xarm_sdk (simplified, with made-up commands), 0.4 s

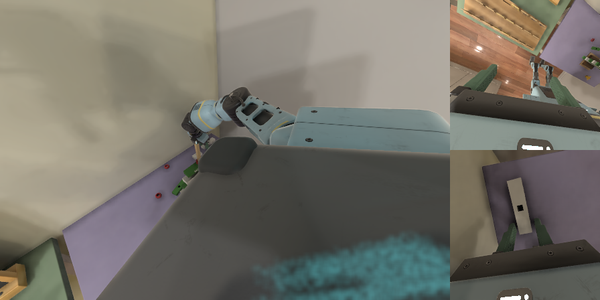R 521 -590 18, -5 -31 -95, -99 16 0, 38. L 372 344 609, 0 0 -100, 0 -100 0, 110. Base. Head -63 45. Camera 116 -72 622, 32 -63 -71, -89 -46 0
right.set_servo_cartesian([520.6, -589.9, 17.8, 179.9, -18.1, -99.4])
right.set_gripper_position(294)
left.set_servo_cartesian([371.8, 343.9, 609.0, 179.9, -0.2, 0.1])
left.set_gripper_position(850)
base.move(0.0, 0.0, 0.0)
head.move(-62.7, 44.9)

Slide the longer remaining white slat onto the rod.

right.set_servo_cartesian([520.8, -590.8, 16.0, 180.0, -18.2, -99.4])
right.set_gripper_position(116)
left.set_servo_cartesian([371.4, 343.8, 609.1, 179.9, -0.2, 0.1])
base.move(0.0, 0.1, 0.0)
